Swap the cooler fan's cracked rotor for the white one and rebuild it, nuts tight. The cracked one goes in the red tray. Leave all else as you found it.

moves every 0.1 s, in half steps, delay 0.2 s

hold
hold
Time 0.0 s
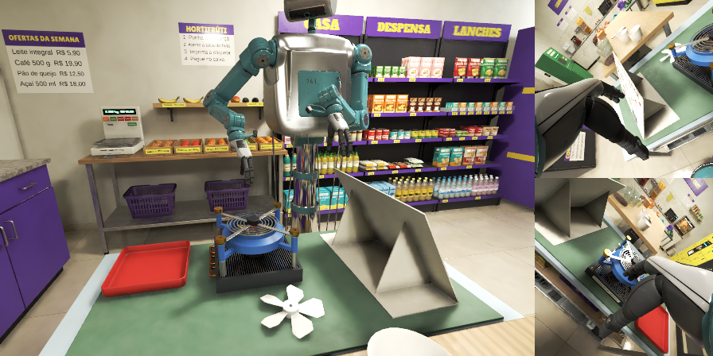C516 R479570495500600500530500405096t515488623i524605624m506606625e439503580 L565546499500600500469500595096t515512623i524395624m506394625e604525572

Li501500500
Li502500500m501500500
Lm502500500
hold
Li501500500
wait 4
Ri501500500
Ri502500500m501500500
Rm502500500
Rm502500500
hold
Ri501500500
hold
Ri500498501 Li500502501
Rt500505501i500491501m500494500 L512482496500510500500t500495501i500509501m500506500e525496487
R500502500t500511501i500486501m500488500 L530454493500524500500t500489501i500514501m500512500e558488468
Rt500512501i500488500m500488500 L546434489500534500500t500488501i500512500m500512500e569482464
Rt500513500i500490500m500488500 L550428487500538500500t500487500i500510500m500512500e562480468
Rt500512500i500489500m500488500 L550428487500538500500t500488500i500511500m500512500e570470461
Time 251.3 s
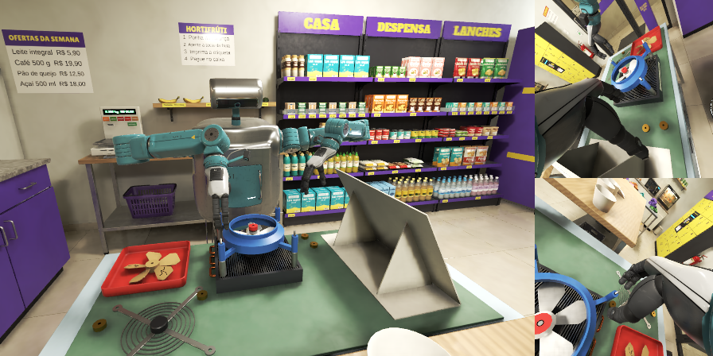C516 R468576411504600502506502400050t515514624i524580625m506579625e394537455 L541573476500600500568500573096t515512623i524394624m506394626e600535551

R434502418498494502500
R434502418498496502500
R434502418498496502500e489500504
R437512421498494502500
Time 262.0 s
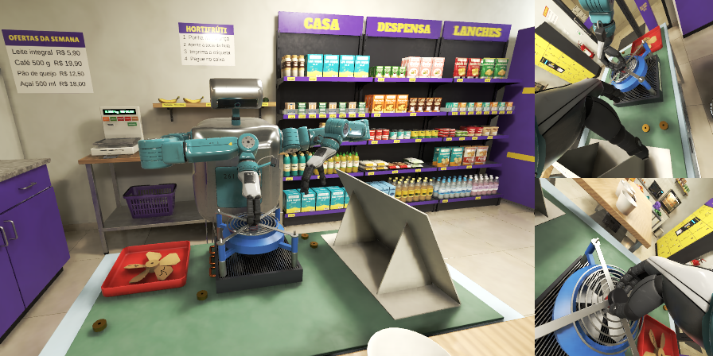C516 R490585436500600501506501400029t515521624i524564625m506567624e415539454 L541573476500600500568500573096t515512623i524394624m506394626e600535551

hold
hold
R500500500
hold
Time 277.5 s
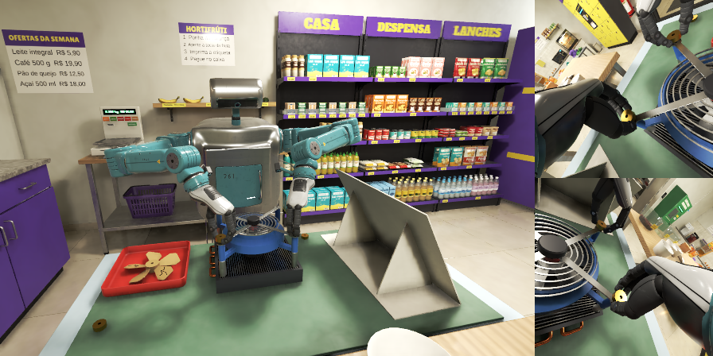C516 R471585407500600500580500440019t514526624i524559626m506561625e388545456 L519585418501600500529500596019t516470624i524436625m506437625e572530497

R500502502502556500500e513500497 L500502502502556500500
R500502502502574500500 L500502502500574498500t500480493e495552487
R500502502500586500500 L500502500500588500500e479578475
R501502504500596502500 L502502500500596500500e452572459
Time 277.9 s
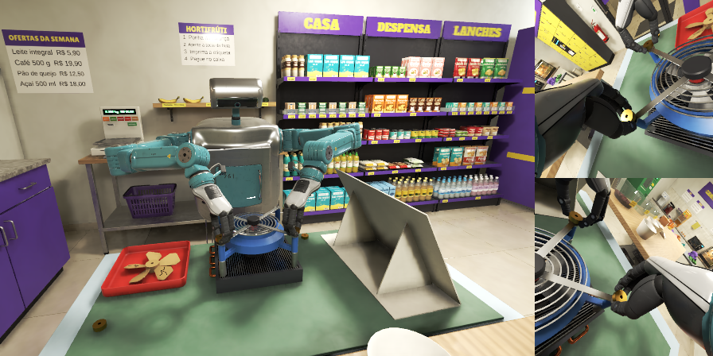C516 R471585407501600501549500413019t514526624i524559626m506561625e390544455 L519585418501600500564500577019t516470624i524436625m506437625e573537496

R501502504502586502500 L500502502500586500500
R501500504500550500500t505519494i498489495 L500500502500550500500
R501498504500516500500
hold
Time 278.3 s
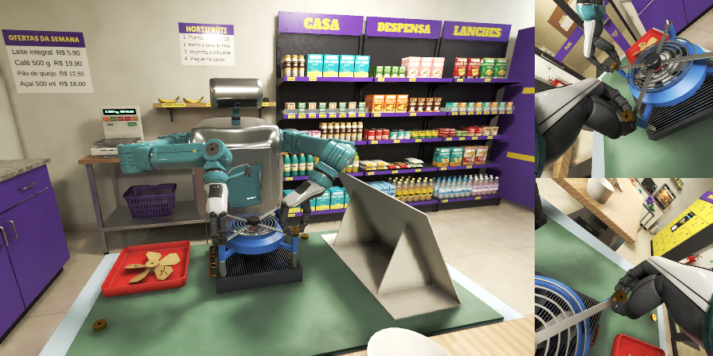C516 R471585407501600500496500400019t514526624i524559626m506562625e401542454 L519585418499600500595501531019t515470624i524436625m506437625e563546489

R503498505
hold
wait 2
Le502482500
Le503468503
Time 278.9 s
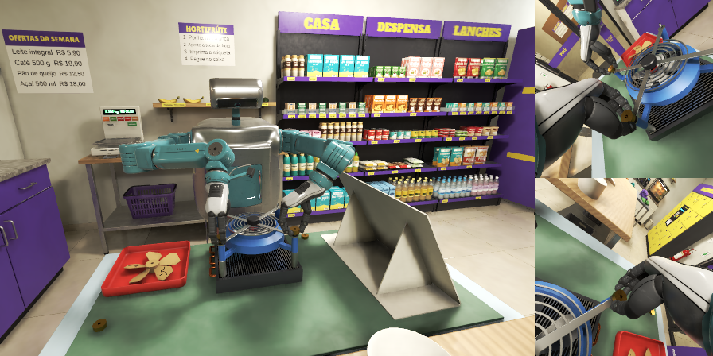C516 R470585407500600500495500400019t515527624i524560625m506562625e401542454 L519585418500600500595500530019t515470624i524436625m506437625e563546489

Le502466500
Le500470500
Le498470500
L502498502500502500500e495464503
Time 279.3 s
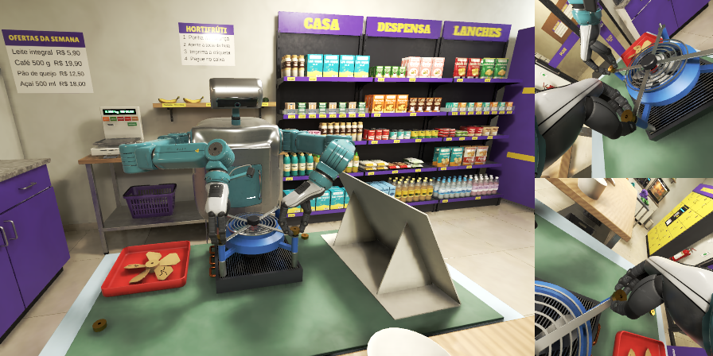C516 R470585407500600500495500400019t515527624i524560625m506562625e401542454 L519585418500600500595500530019t514471624i524436625m506437625e563539490

Le494470501
hold
hold
Rt502516496i498489496m500490495 L502500502t502483495i499510497m500508497
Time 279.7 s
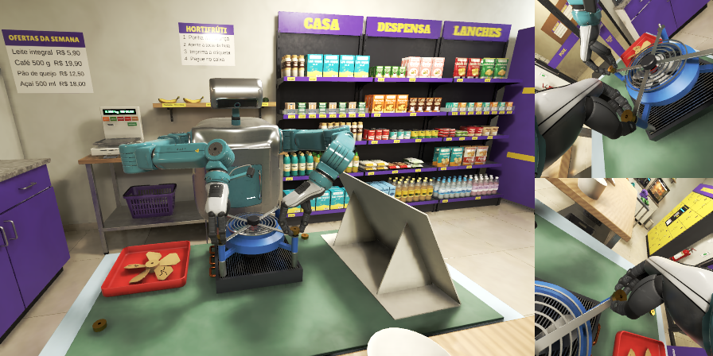C516 R470585407500600500495500400019t516527624i524560625m506562625e401542454 L519585418500600500596500529019t514470624i524436625m506437625e562534490

R503500505t501507499i499496499m500496499 L502502502t501493498i499504499m500503499
Rt500499500i500501500m500501500 L502500502t500501500i500499500m500499500
R505498503502496500500i500501500 L500500500500498500500m500499500
R517500489502486500500t500498500i500501500m500501500 L492500482500486500500t500502500i500499500m500499500
R526500475500474500500t500498500i500502500m500501500 L483500464500474500500t500502500i500498500m500498500
R522502466500468500500t501497500i500505500m500504500 L474500460500468500500t500502500i500497500m500497500
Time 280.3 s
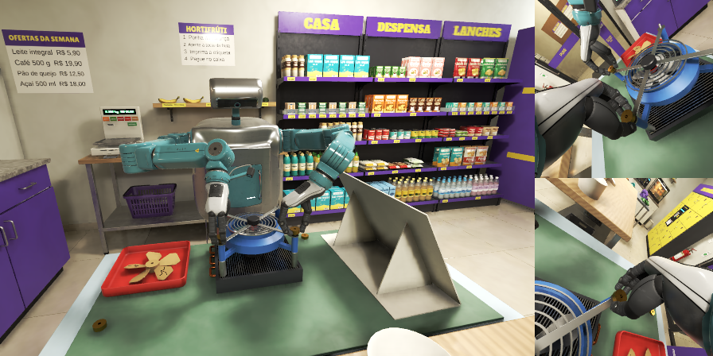C516 R471585407500600500497500400023t515525624i525561626m506564626e402542454 L519585417500600500595500531023t515473624i524434625m506435625e561534489

R512502464500466500500i499507500m500506500 L468500469500466500500t499499499m500497500
R497500467500466500500t499500500 L466498488500466500500t501497499e497474503
R483498474498466498500t497503500 L468498505500468500500e508462512
R470500485498468500500t494504500 L475498519500468500500t505496500
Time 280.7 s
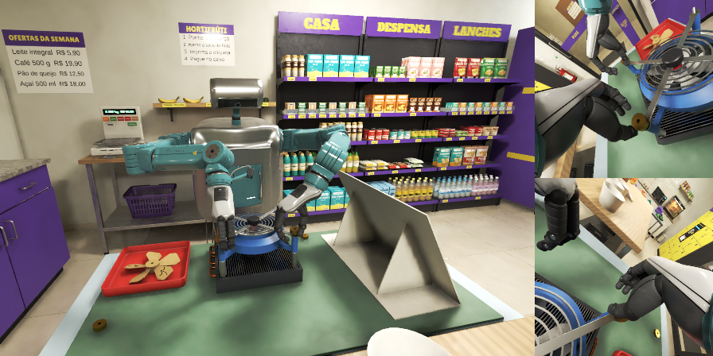C516 R476585400500600501520501402034t519518625i524567626m506569626e403543454 L514585410500600500585500552032t511479624i524431625m506432625e558532488

R461500500500468500500t490502499m500500499 L485500530500466500500t509497500
R467502521500466500500t488496500 L505500536500466500500t511502501
R482504537500464500500t491490501 L524504532500466502500t509507502
R502504539500464500500t496490501 L540504515500466502500t504510502
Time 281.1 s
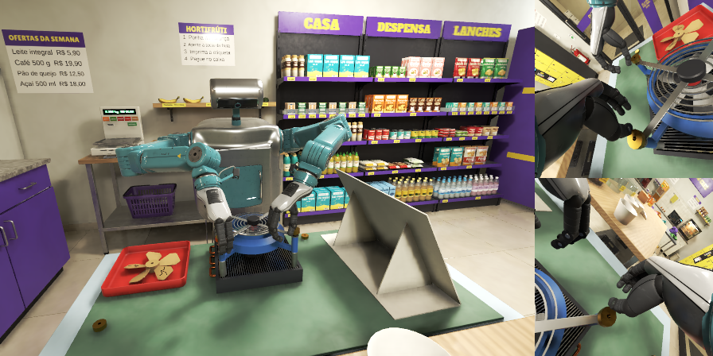C516 R470584398501600500542500409024t516530623i524569626m506570625e394545455 L510584413501600500570500571021t513467622i524431625m506431625e562522493

R517502534500466500500t499494501 L546502497500466500500t500511502e511480515
R529502527502468500500t503498501 L537498481500468500500t496508501e503496503
R537500516502468500500t504500500 L529500469500468500500t493504501e495504495
R539500500500468500500t505503500 L514500462500466500500t492499500e479502485
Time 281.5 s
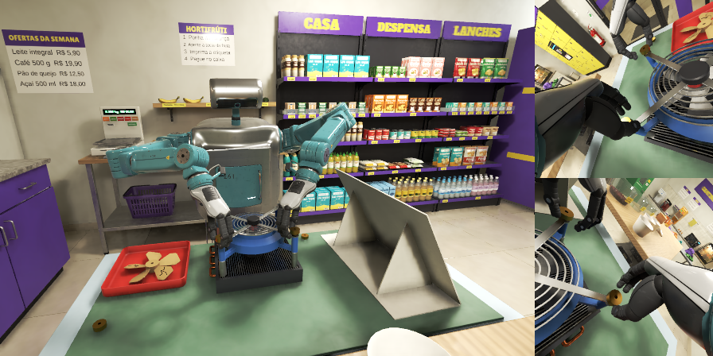C516 R471585406501600500564499423035t510519624i524569626m506570625e391546455 L518585416500600500551500586032t523478624i524431625m506431625e564517496

R534498485500468500500 L498498461498466500500t494495500e473504482
R518500473500468500500t502506499 L484500472498468500500t497493499e467496483
R505500468500466498500t499508499 L473500482500468500500t500492499e464490486
R486500472498466498500 L469500500500466500500t502494499e471486492
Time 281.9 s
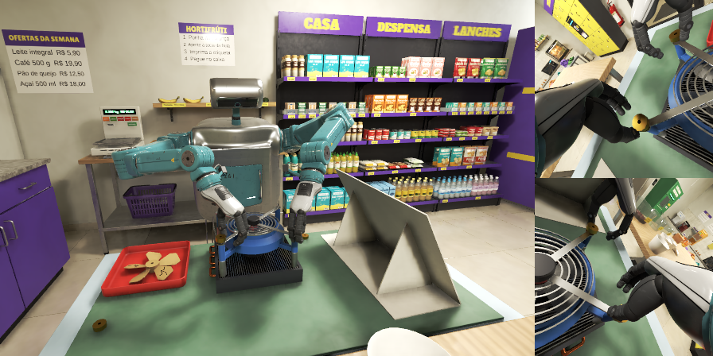C516 R479585406500600501580500440037t518517625i524569626m506570625e398547454 L520585409500600500528500596036t511482625i524431625m506431625e560518493

R470502479498470500500t492504500 L468500516500468500500t506495500e478482497
R460504493500482502500t491498500 L475500531500480500500t510499501e499486506
R457506511t492493501 L489500541t510506502e522496513
R467504528t496488502 L512502537t506512503e537500520
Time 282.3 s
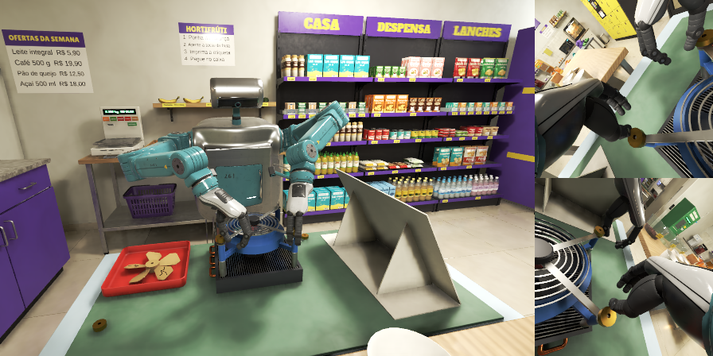C516 R477584401501600500592499460022t518532623i524569626m506570625e398548454 L516585409500600500506500600020t510466622i524431625m506431625e556515493

R488502538t500487502 L531502527t502517503e537506518
R511500535t503492501 L540502504500500500500t497516503e538520514
R528502524t504496501 L540504484t494510501
R535500508t504499501e523490497 L527502469t492503500
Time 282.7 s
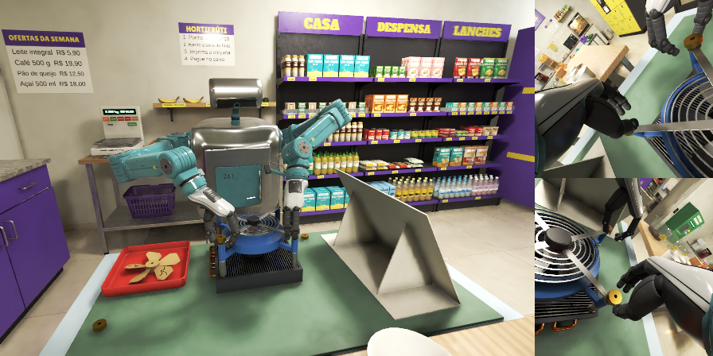C516 R472585407500600500592500461034t510520624i524569626m506570625e392549455 L518585415500600500505500600030t522476624i524431625m506431625e563517496

R535500491t504502500 L506500462t492496499
R524500473t502506500 L482500468t496494499
R510500461t500509499 L468502477t500492500
R488500459t495510499 L460500494t504491500
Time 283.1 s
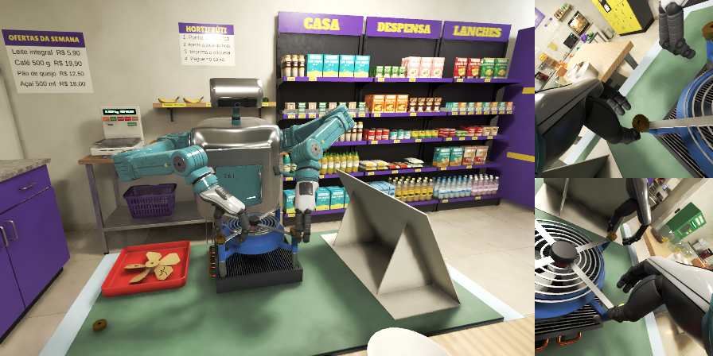C516 R479585408500600501592500461041t518513625i524569626m506570625e398548454 L522585410500600500505500600039t511485625i524431625m506431625e561520493

R468500467t491508499 L456500513t509491500
R456502484t489502499 L465502531t512495500
R452504506t490495500 L482502543t514503502
R463506527t493489502 L512506539t510511503
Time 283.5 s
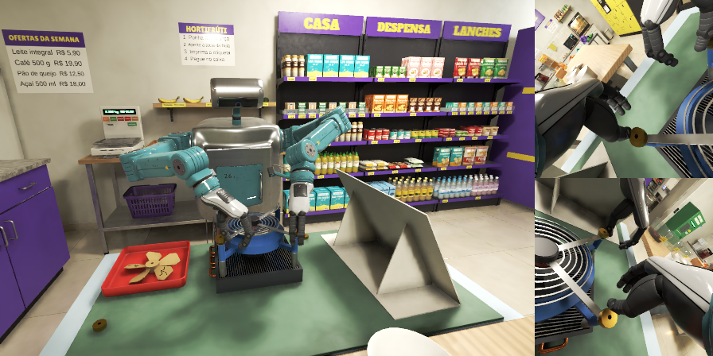C516 R478585401501600500592500461023t519531623i524569626m506570625e399548454 L517585409500600500505500600020t507466621i524431625m506431625e559519492

R488504538500498500500t498486503 L531506527t504516504
R510502537t502489502 L541506507t498516503
R527502526t505494501 L542506486t494513502
R535502508t505498500 L531502470t490506501e496512491
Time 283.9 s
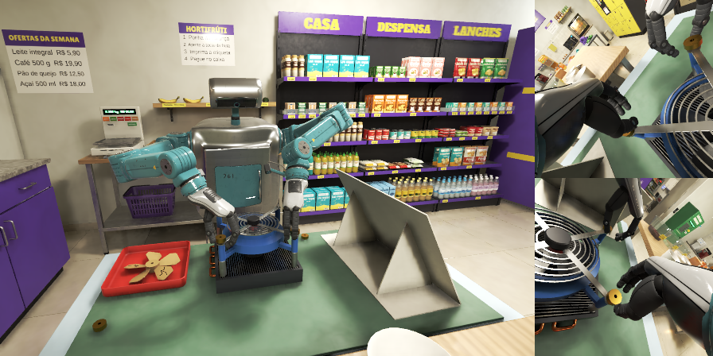C516 R472585407501600500592499461034t508521624i524569626m506570625e392549455 L517585415500600500505500600026t526473624i524431625m506431625e563518495

R535500489t505502500e537492492 L510502461t492497500e481510484
R525500471t503505500e538490494 L485502464t492491499
R508500461t500508500 L469500475t497487499
R488502461t496509499 L459500493t502486499
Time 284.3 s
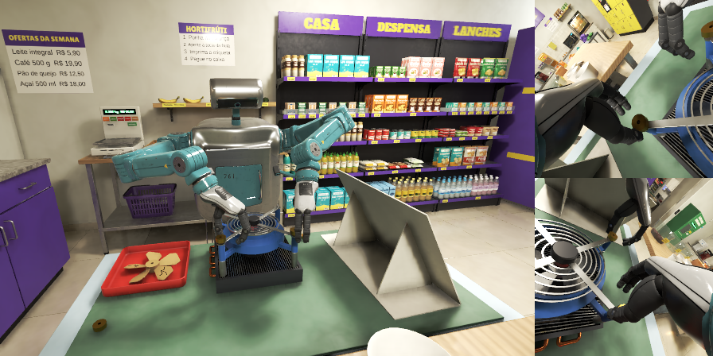C516 R479585408500600501592500461042t518512625i524569626m506570625e398548454 L523585410500600501505499600043t513489625i524431625m506431625e561520493

R469502465t491509499 L457500511t508487499
R455502482 L467500530t512491500
R450504504t488495500 L479498540t516497501
R462506525t491489502 L502498539t515508503
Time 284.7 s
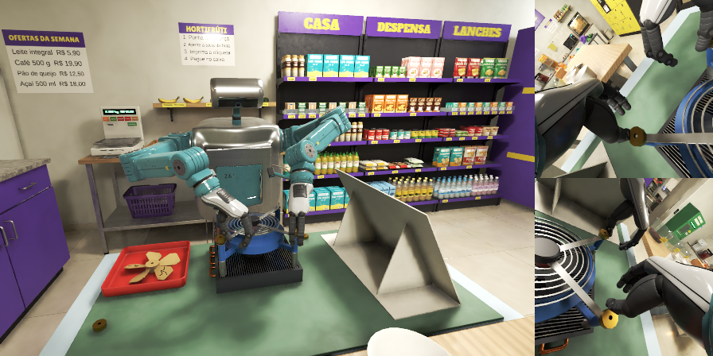C516 R478585402501600500592499461023t521531623i524569626m506570625e399548454 L518586409500600500505500600022t502468621i524431625m506431625e559519492

R483504539t496484503 L524502530t510516505
R510502539t501487502 L541502511t503521505e519494514
R527500528t504493501 L545506491t496521505e509502504
R535502508t505497500 L535508471t490517503e500516492
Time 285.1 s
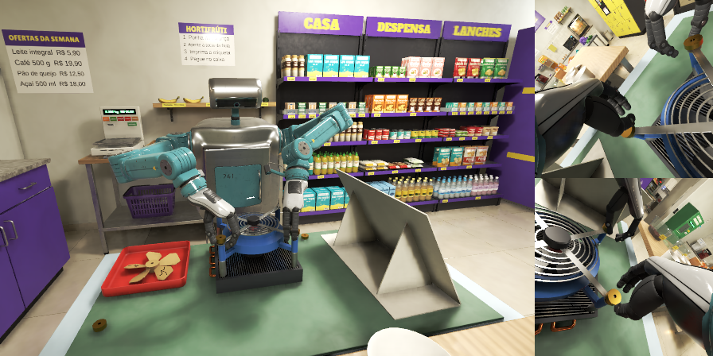C516 R472585407501600500592499461033t508521624i524569626m506570625e391549455 L517585415499600499506501600017t527464621i524431625m506431625e563517495

R537502488t505501500 L521508461t486508501
R527502471t504505500 L495504464t485495500
R509502459t501509500 L475502472t487484500
R487502458t497511499 L462500488t493477499
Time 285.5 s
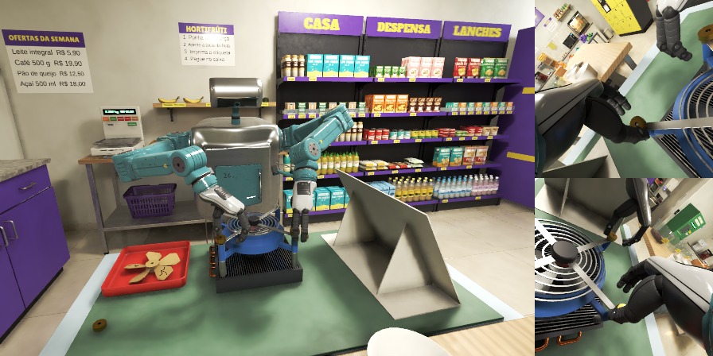C516 R479585408500600500592500461043t517511625i524569626m506570625e398549454 L522585410500600501505499600051t521498625i524431625m506431625e561520493

R469502465t491510499 L460500506t502473499
R455504480t489504500 L466500523t511472499
R453504502t488496501 L479498532t518472499e507478514
R462506523t491489502e454500506 L496498530t522474499
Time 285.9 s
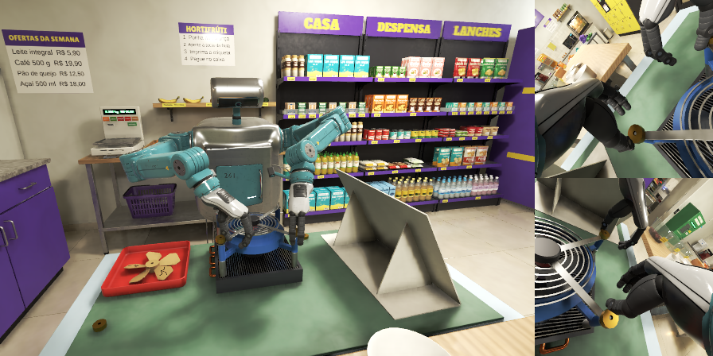C516 R478585402501600500592499461024t521530623i524569626m506570625e399549454 L518586410501600500505500600043t496489622i524431625m506431625e560519493

R472506533t495482503 L508496520t523477498
R481506531t502478504 L507496516t523480497
R486506519t508484503 L499498514t520483497
R489502504t507495501 L497498505
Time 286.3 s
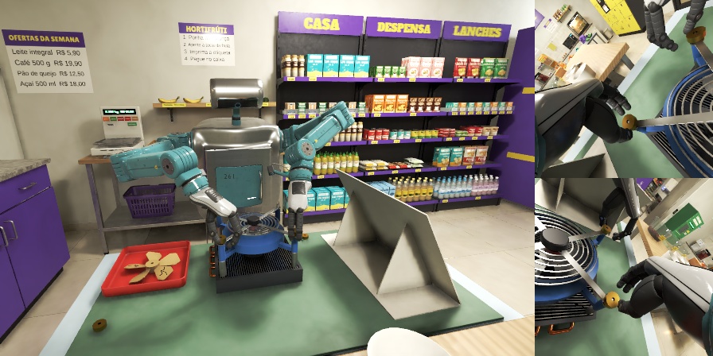C516 R471585406501600500592499461030t505525623i524569626m506570625e391549455 L519586416500600500505500600029t509475624i524431625m506431625e563516496

Rt505505500 Lt507489497
Rt503508500 Lt502493498
Lt499496498
Rt501504500 Lt498498499
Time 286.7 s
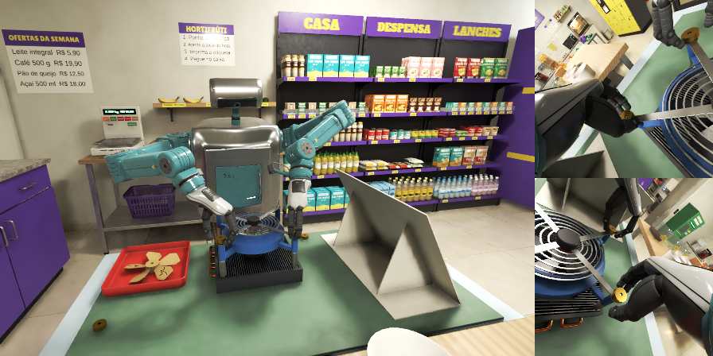C516 R470585408501600500592499461035t514519625i524569626m506570625e389549456 L519586418500600500505500600021t526467623i524431625m506431625e564516497

Lt496499500
Lt494500500
Lt492501500
L500500498t491502500
L493500494t490502500
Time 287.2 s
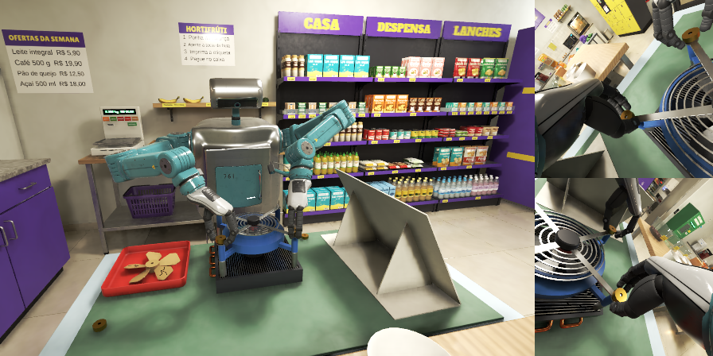C516 R470585408501600500592500461030t515524625i524569626m506570625e389549456 L519586418500600500505500600023t524469623i524431625m506431625e564516497

L485500493t491501500
L489498494t492500500
L497494495
L500480498t498499500
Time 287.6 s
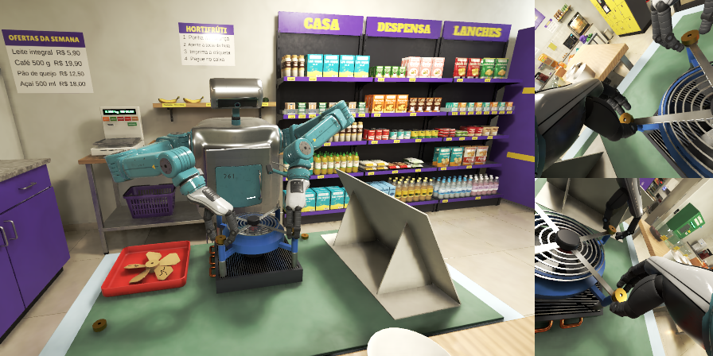C516 R470585408501600500592500461030t515524625i524569626m506570625e389549456 L517586417500600500505500600028t513475624i524431625m506431625e562516496

L502466498t499498499
L512472503
L519490508t502500500
L515500505t503501501
